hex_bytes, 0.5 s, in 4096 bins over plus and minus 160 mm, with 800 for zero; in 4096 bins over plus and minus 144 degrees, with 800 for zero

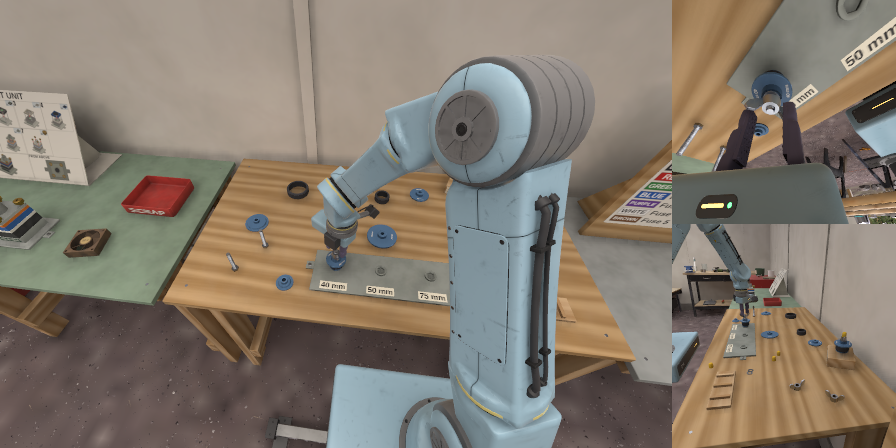R 13 561 397, 0 100 -1, 76 0 -65, 32. Base. Camera 652, 0 76 66, 100 0 0

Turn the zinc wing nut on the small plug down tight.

7C67EE81C8027FF8F78E0800800800
